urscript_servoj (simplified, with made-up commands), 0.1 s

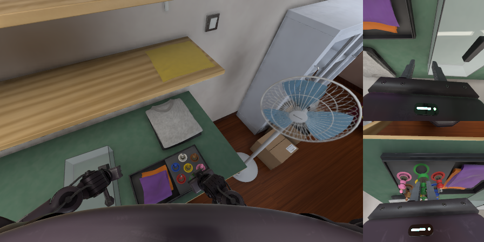R joints -27 23 -32 113 0 -51 6, 316 -62 85, 39 25 -88, -54 84 0, 15. L joints -43 55 -9 125 -5 -54 76, 323 317 137, 44 16 -88, -34 94 0, 45. Torso joints 900. Base. Head 0 54. Camera 124 2 821, 58 0 -81, 0 -100 0
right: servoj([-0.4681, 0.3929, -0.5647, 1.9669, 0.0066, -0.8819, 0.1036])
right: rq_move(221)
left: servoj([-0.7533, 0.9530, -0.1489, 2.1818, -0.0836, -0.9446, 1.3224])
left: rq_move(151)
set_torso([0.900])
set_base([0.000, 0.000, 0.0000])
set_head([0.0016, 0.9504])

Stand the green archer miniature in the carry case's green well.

right: servoj([-0.4577, 0.3845, -0.5709, 1.9180, 0.0115, -0.8456, 0.1010])
right: rq_move(254)
left: servoj([-0.7540, 0.9535, -0.1493, 2.1818, -0.0819, -0.9440, 1.3218])
set_base([0.000, 0.000, 0.0001])
set_head([0.0043, 0.9506])
